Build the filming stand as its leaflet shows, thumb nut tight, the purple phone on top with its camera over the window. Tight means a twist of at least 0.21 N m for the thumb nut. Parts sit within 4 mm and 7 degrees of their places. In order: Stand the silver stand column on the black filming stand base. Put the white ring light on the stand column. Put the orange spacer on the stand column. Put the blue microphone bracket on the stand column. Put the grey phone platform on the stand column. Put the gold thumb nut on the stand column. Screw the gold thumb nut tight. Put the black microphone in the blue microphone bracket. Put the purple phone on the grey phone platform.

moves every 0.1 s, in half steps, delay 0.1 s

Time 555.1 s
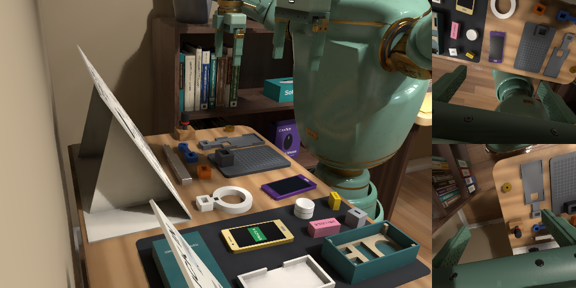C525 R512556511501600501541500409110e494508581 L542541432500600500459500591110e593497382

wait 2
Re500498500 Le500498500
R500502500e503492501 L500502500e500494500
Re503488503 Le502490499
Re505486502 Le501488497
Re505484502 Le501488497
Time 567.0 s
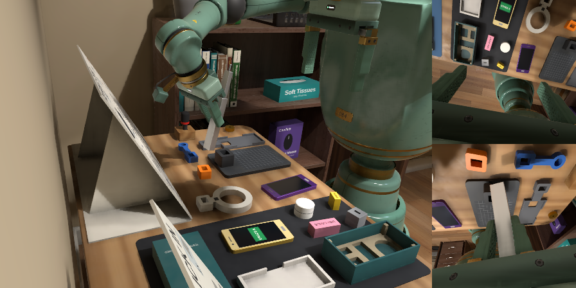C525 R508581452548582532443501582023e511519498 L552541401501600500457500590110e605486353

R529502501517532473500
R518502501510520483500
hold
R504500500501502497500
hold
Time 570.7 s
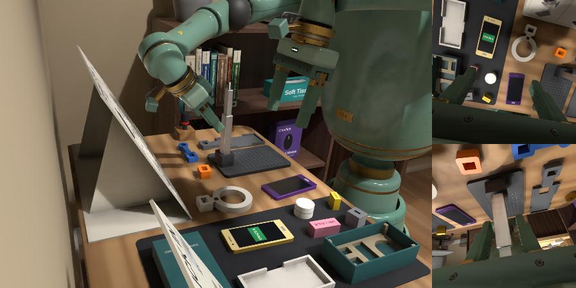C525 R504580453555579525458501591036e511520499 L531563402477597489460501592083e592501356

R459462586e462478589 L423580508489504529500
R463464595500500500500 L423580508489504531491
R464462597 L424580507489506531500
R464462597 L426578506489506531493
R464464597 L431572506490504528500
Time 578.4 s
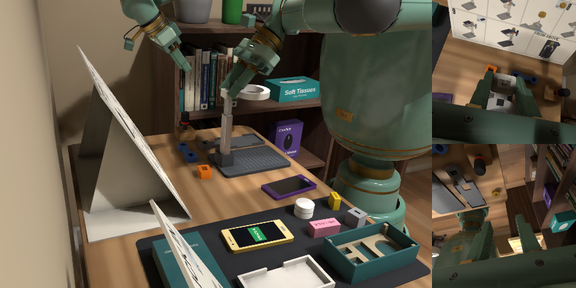C525 R483561501555580524458501591036e502503539 L509563449442577473457499590033e558509396

L500510500
L500510500
L500510500
L503510501
L503510501
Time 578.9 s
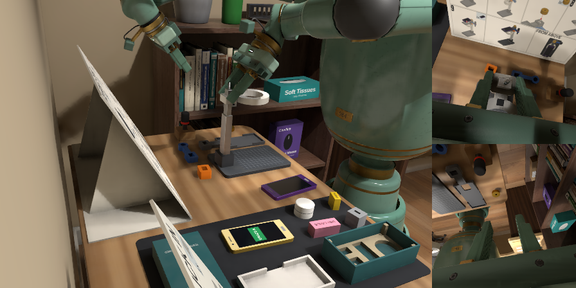C525 R483561501555580524458501591036e502503539 L509566449442577473457499590033e558511396

L502510499
L500510500
L500510500
L501510502
L503510501
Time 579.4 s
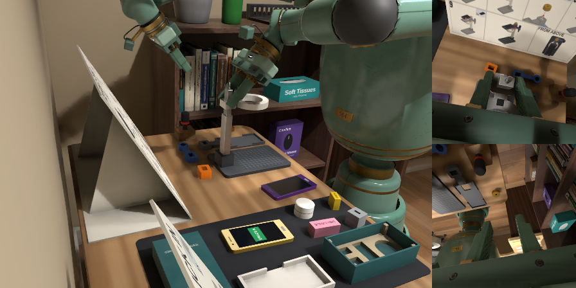C525 R483561501555580524458501591036e502503539 L509570449442577473457499590033e558513396

L502510499
L500510500
L500510500
L503510501
L503508501
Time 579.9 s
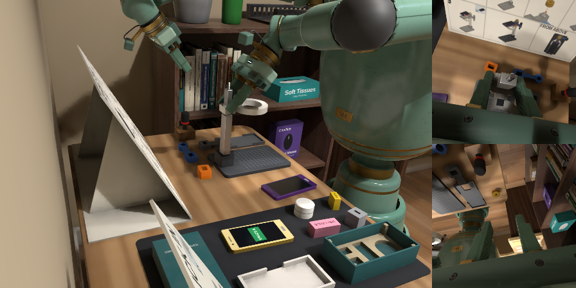C525 R483561501555580524458501591036e502503539 L509573449442577473457499590033e558515396

hold
L500504500
hold
hold
hold
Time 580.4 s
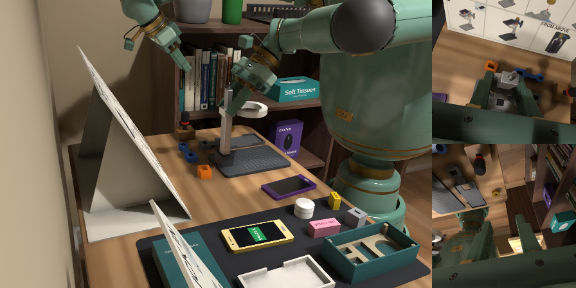C525 R483561501555580524458501591036e502503539 L509574449442577473457499590033e558516396

L502500499500500500514
L502500499500500500512
hold
hold
L505492502
L511482506
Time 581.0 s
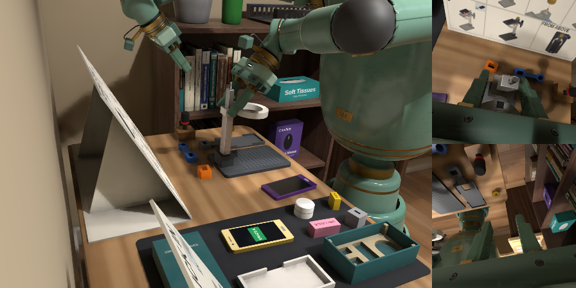C525 R483561501555580524458501591036e502503539 L510574449442577473457500590045e558516396

L517462510
L519438509
L512414503
L500402496e504436494
L489416490500512500500e512466473
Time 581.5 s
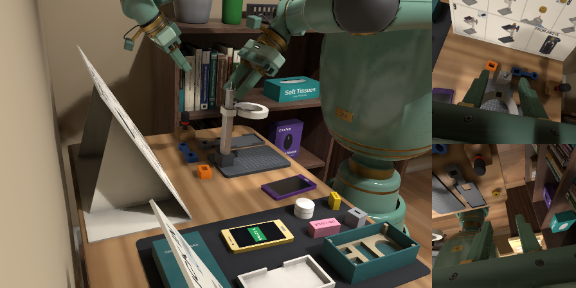C525 R483561501555580524458501591036e502503539 L513558451442577473457499590045e558503396

R500500500 L478450484500538500500
L468478477500558500500
L461492471500564500500
L461496471499566503503
L461498471500566504500
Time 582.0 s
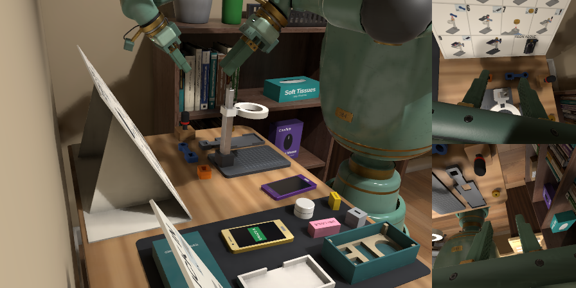C525 R483561501555580524458501591036e502503539 L505549445437577499497499600045e568514378

L466504471501566502500
L469512474501564502500
L475530478501564502500
L482554484501564502500
L489576490502560504500
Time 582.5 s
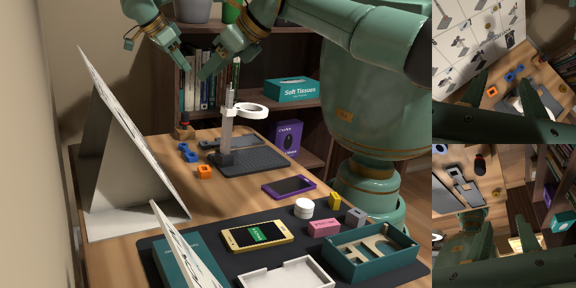C525 R483561501555580524458501591036e502503539 L497554438447577535554499584048e577524370

L497594497502554504500
L503602501501550502500
L506606504499548503500
L507602506499544503500
L508596503498542501500
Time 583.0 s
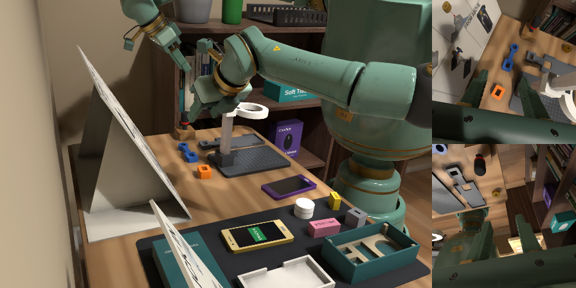C525 R483561501555580524458501591036e502503539 L498580438469576556587499549048e578540376

L507580501498534501500
L505556502499524503500
L503530501499514503500
L502512499
hold
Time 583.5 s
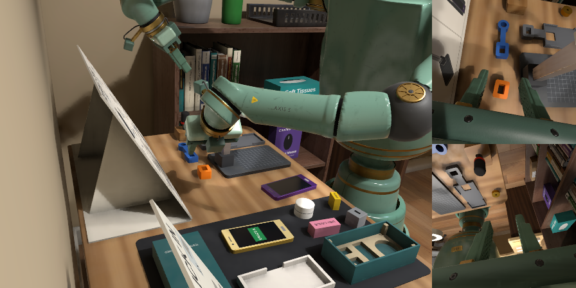C525 R483561501555580524458501591036e502503539 L499596439483576562596500527048e576546383

hold
hold
L503508501
L503518501499500498500
L504530500
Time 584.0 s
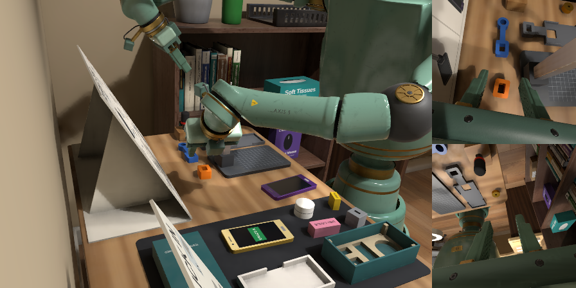C525 R483561501555580524458501591036e502503539 L499598439483577562596499527048e576547384

L504538500497500499500
L504540500
L503534501
L501524502
L500520500
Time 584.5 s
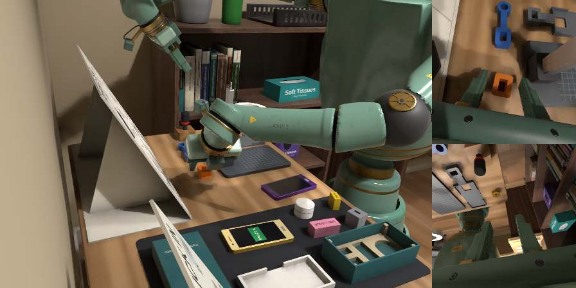C525 R483561501555580524458501591036e502503539 L500608439484577561596499527048e577550387

L502512499
L502506499
hold
hold
L500498500500500500467
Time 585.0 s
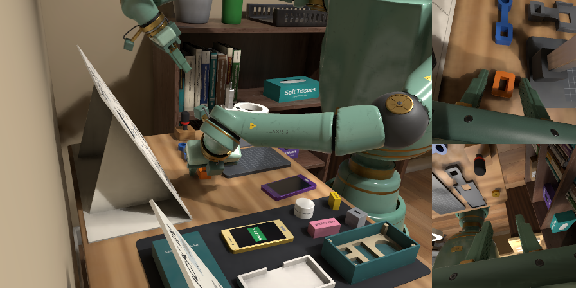C525 R483561501555580524458501591036e502503539 L500610439484577561596499527048e577551388

hold
hold
hold
L501496502
L501486502
L502472499
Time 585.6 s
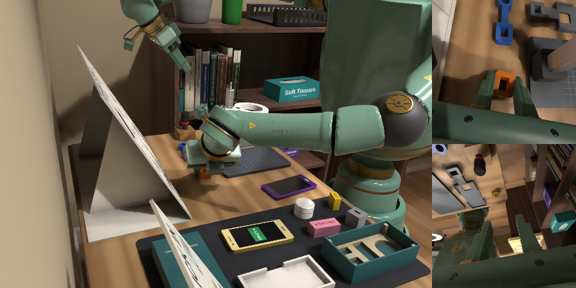C525 R483561501555580524458501591036e502503539 L500609439484577561596499527027e577551388

L502452499
L503434503
L505416507500498500500e496460467
L507404506
L507398506
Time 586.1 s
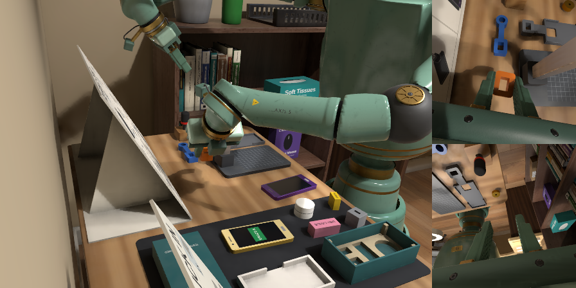C525 R483561501555580524458501591036e502503539 L500593440482578560596500528027e577542380

L508398508502500499500
L506396508502498499500
L508396509
L513398514499496498500
L520406522500494500500
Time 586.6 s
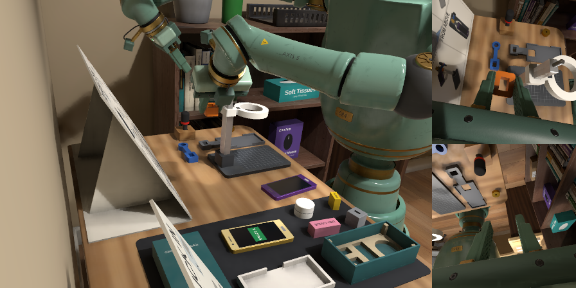C525 R483561501555580524458501591036e502503539 L502565441481577560595500530027e575529374

L534434538501488502500
L546462550501484502500
L541486543500486500500
L527498527500490500500
L515502513
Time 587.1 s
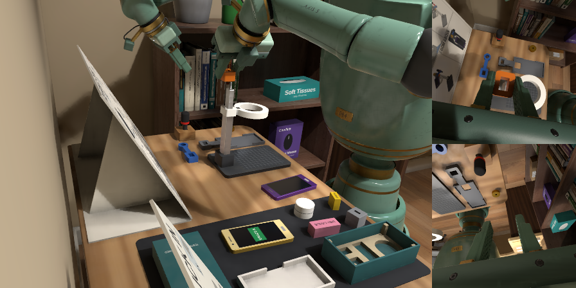C525 R483561501555580524458501591036e502503539 L510553451473578557591501541027e576524371

hold
hold
hold
L500502500
L502506499
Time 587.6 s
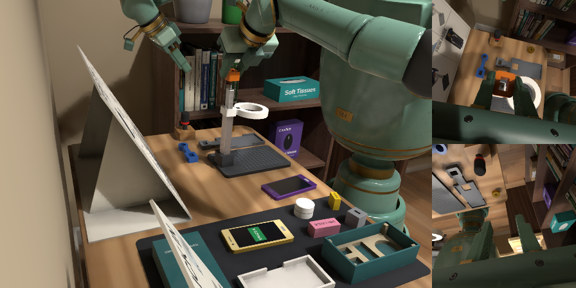C525 R483561501555580524458501591036e502503539 L511554452472577557590501543027e576524371

L503508501501498502500
L503510501
L502510499
L500510500
L500510500
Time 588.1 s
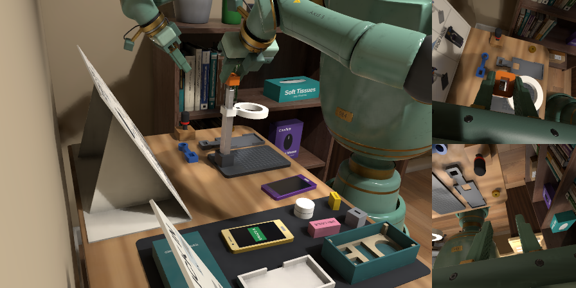C525 R483561501555580524458501591036e502503539 L511557452471577557590501543027e577526371

L501510502
L501510502
L501510502
L502510499
L502510499
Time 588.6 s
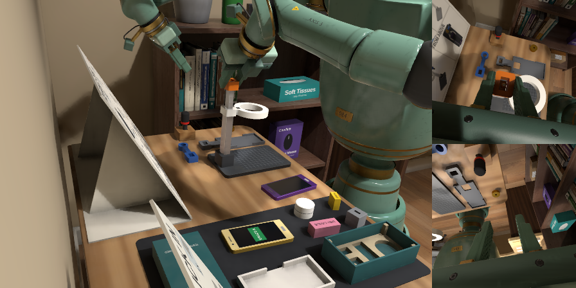C525 R483561501555580524458501591036e502503539 L511560452472577557590501543027e577528371

L502510499
L500510500
L500510500
L500510500
L500510500
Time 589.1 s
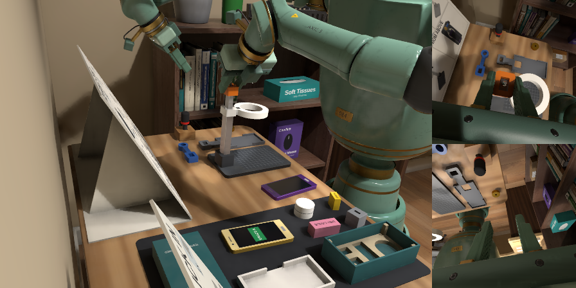C525 R483561501555580524458501591036e502503539 L511563452472577557590501543027e578530371

L500510500
L501512502
L503512501
L502510499
L502510499
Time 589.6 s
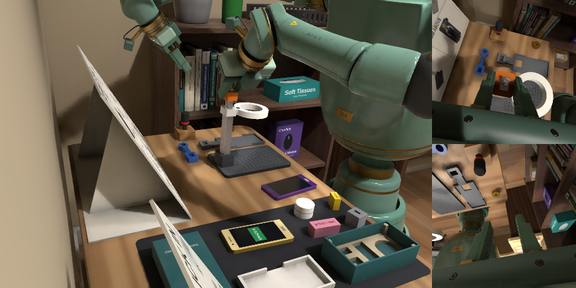C525 R483561501555580524458501591036e502503539 L511566452472577557590501543027e578532372

L500510500
L500510500
L500510500
L500510500
L501510502
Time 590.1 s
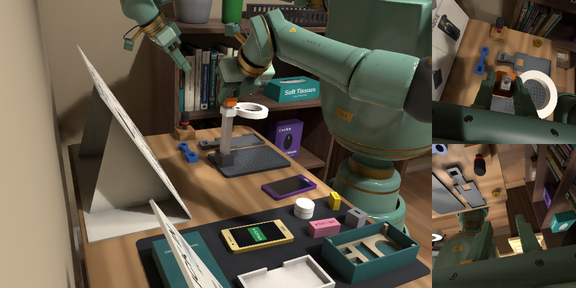C525 R483561501555580524458501591036e502503539 L511569452472577557590501543027e579534372

L503510501
L502508499
L502506499
hold
hold
